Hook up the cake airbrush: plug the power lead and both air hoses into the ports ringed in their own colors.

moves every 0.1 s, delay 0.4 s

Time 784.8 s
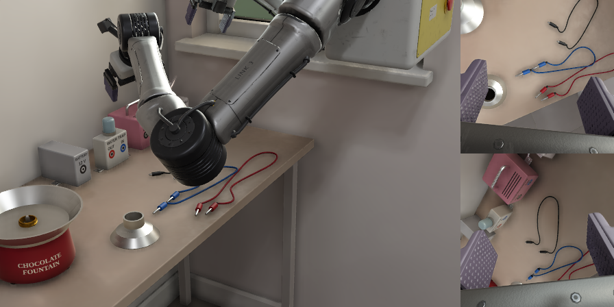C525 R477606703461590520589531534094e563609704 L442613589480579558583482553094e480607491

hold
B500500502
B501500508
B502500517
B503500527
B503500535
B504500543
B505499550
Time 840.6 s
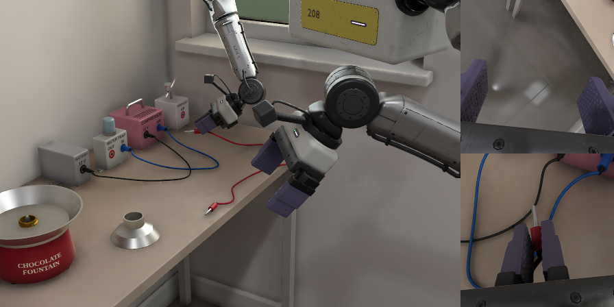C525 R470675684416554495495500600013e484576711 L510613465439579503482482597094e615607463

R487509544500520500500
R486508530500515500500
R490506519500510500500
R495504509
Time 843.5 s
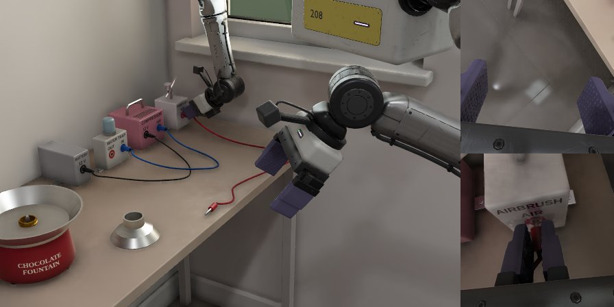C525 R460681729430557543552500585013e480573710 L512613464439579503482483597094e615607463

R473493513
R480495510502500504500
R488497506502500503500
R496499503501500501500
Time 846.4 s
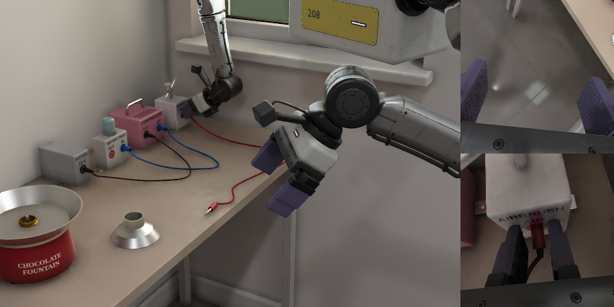C525 R459680729430557543552500585025e480573710 L510613465439579503482482597094e614607463

R508495435499477498500
R509498433499477497500
R507499433499477498500
R508499432499476498500
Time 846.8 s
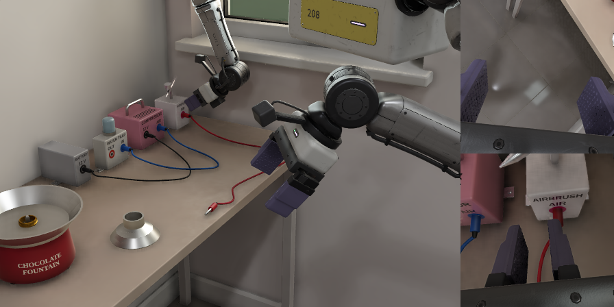C525 R463670717426559533540500591027e473565707 L510613465439579503482482597094e615607463

R509499432500476498500
R509500432500476498500
R509502432500476498500
R509504432500476499500
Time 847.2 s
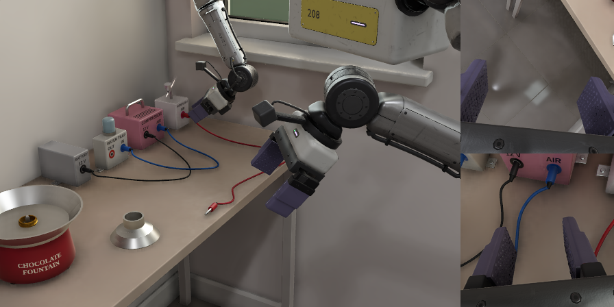C525 R467669690422562507509500600051e473567707 L510613465439579503482482597094e615607463

R510506432499476500500
R510509432499476500500
R510511434499476501500
R510513434499476501500
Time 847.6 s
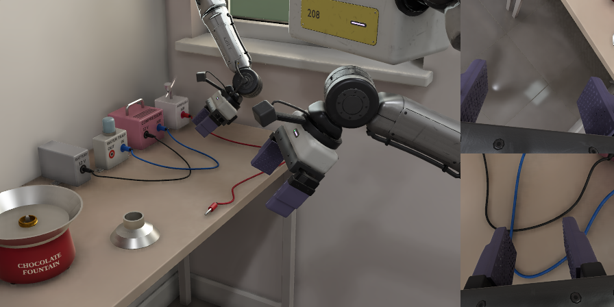C525 R472669662426564481475499597051e475572708 L510613465439579503482482597094e615607463

R510515434498477502500
R511516435498477502500
R511515438498478501500
R510513442498479501500
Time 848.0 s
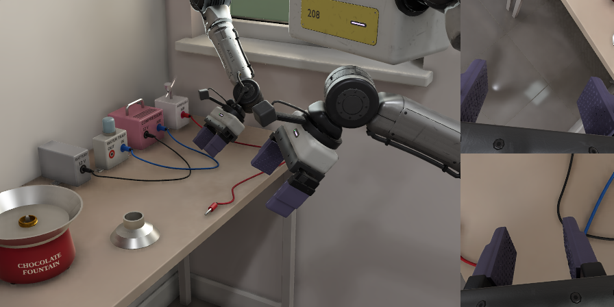C525 R476673634436564457444500583051e481584707 L510613465439579503482482597094e614607463

R507511453499483501500
R505508469499488501500
R503504484499494500500
hold
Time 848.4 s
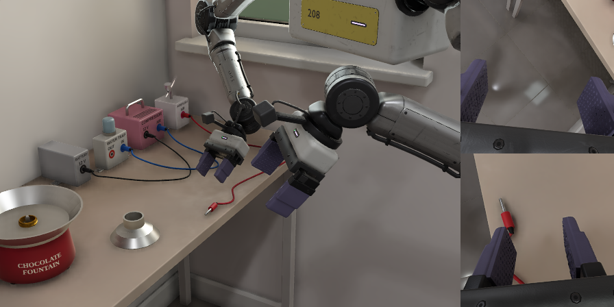C525 R481679608451561438421500562051e485600701 L510613465439579503482482597094e614607463

R500500499
hold
R500500500500499500472
R500502499500498501500
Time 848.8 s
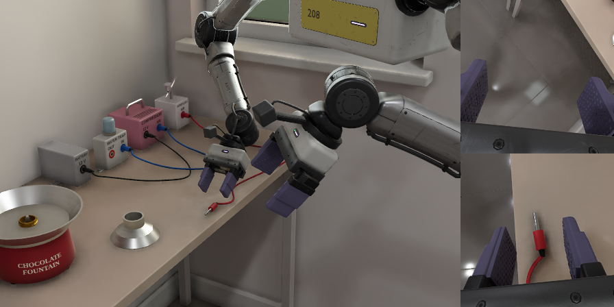C525 R483682596460560431413500550051e485608694 L510613465439579503482482597094e614607463

R500505499499497501500
R500510498498496501500
R500514498497495501500
R500515499
R500513500
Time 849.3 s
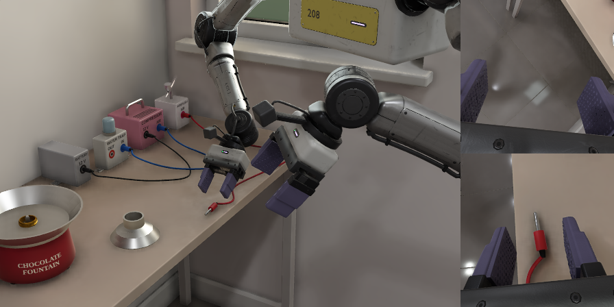C525 R483683596461560430412500548051e484608694 L510613465439579503482482597094e615607463

R500509500
hold
hold
R500500500500500501478
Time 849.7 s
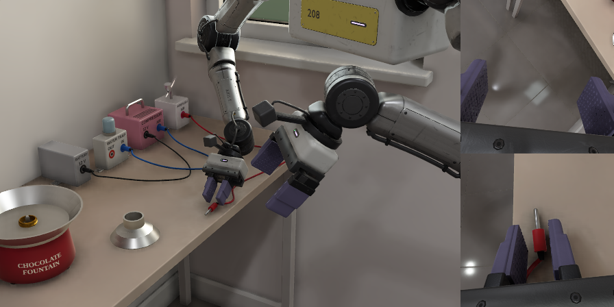C525 R483688596464557426410500544023e486611693 L510613465439579503482482597094e615607463

hold
hold
hold
hold
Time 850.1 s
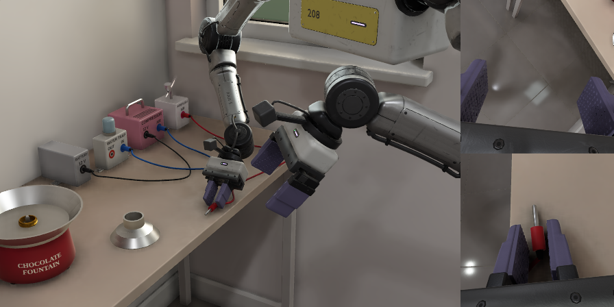C525 R483690596464557426410500544023e487612692 L510613465439579503482482597094e614607463

hold
hold
hold
R500493500500501500500
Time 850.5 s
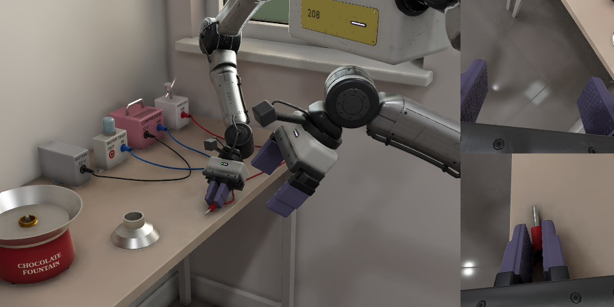C525 R483690596464557426410499544013e487612692 L510613465439579503482482597094e615607463

R499484501500503500500
R491471506500510500500
R481464513499518500500
R468472523499526500500
R458486532499532501500
R453495536499534502500
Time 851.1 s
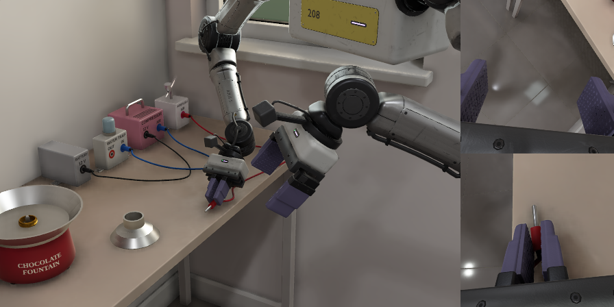C525 R483687596462557427411500546012e487611693 L510613465439579503482482597094e615607463

R452497538500535502500e501498502
R452498539500535501500e499500499
R452498539500535501500
R453499539500535502500
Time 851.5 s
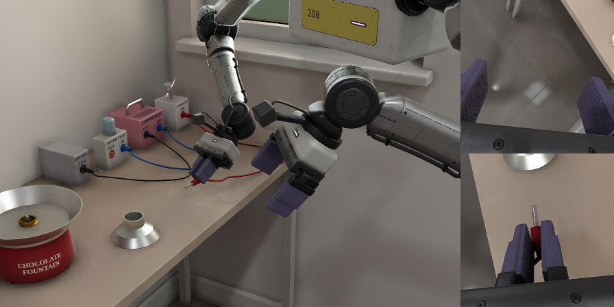C525 R471676605440556443432500573012e486605698 L510613465439579503482482597094e615607463

R455499539500535502500
R455500538500534502500
R456502537500532501500
R461505532500528501500
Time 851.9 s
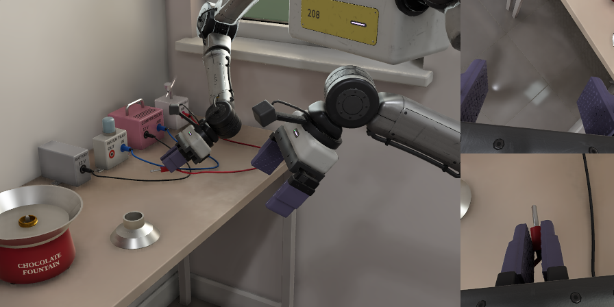C525 R451675620419555479475500597012e486604698 L510613465439579503482482597094e615607463

R467508527500524500500
R475508520500517500500
R483506513500511500500
R491503507500506500500
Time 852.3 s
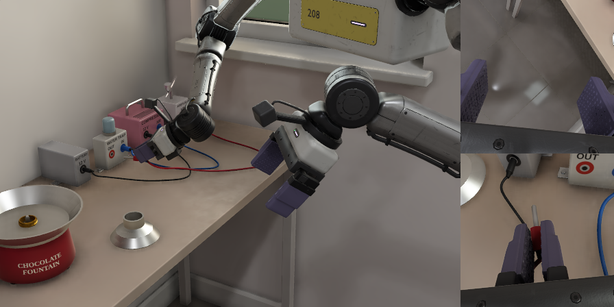C525 R432675636418553519523500597012e486607695 L510613465439579503482482597094e615607463

hold
hold
hold
R502503504
